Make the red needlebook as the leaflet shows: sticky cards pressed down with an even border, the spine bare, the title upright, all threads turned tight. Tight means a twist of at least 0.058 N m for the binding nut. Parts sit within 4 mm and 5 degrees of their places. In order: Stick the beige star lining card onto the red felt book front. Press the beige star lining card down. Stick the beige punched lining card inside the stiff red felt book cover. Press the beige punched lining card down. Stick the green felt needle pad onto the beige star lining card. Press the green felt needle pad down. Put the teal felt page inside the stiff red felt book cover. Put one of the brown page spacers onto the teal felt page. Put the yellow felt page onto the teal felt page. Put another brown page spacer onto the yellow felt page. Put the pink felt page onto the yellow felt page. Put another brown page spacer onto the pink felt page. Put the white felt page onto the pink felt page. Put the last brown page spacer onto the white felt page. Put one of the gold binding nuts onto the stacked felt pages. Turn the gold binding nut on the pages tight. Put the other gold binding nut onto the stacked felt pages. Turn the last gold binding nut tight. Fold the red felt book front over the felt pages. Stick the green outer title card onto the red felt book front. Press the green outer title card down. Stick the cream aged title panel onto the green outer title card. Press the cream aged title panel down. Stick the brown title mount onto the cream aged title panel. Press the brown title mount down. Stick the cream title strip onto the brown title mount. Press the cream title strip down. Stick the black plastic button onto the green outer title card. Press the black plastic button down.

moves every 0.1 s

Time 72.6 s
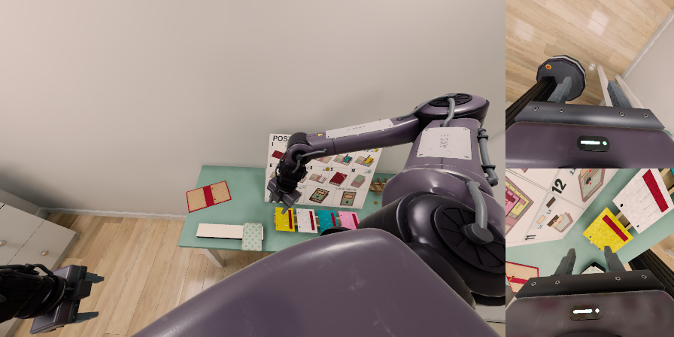C551 R530652326490599491569500428055e598549322 L396641257500600500467500594070e378547191 E471552

R558500479497490502500
R559500481497489502500
R560500484497489502500
R561500487497489502500
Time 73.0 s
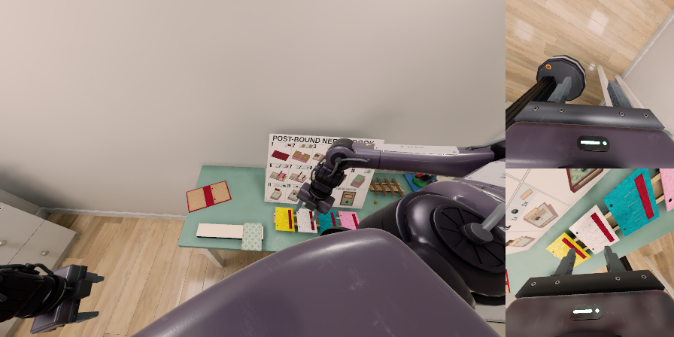C551 R556652318488598484580500440055e618551296 L396641258500600500467500594070e377546191 E471552

R562501490497489502500
R561501491497489501500
R560501492497489501500e507489472
R561500492497489501500e503483481
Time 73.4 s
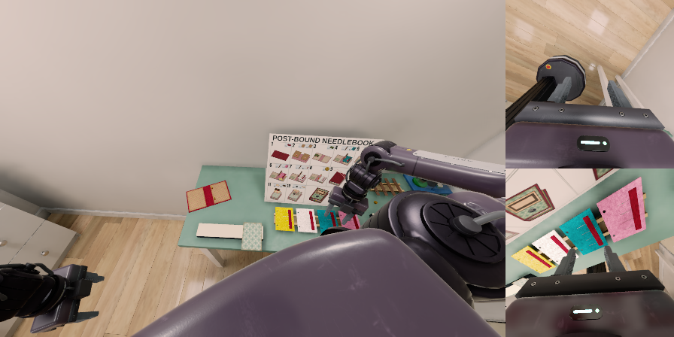C551 R583653315488597478589500454055e623549277 L396641258500600500467500594070e377546192 E471552

R561500492497489501500e502483487
R561501492497489501500e500483495
R561501492497489501500
R560500493497489501500
